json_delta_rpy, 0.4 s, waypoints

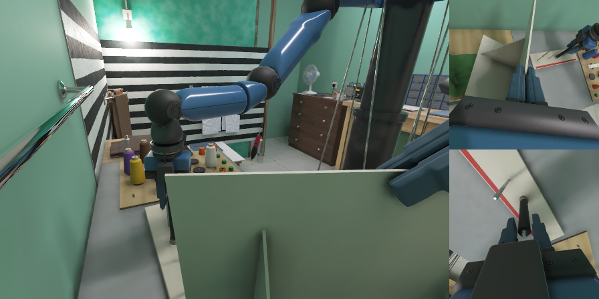R 676 -266 134, 0 0 -100, 71 -71 0, 29. L 710 133 353, 41 -60 -69, -70 -69 18, 7. Base. Camera 937 132 443, -70 -62 -36, -67 74 2

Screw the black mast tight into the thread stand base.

{"right": {"position": {"x": -0.4, "y": 0.6, "z": 0.2}, "rotation": {"roll": 0.1, "pitch": 0.0, "yaw": 51.0}}, "left": {"position": {"x": -0.5, "y": 0.0, "z": 1.0}, "grip": 0.00}, "base": {"forward": 0.0, "left": -0.2, "turn_left": 0.0}}
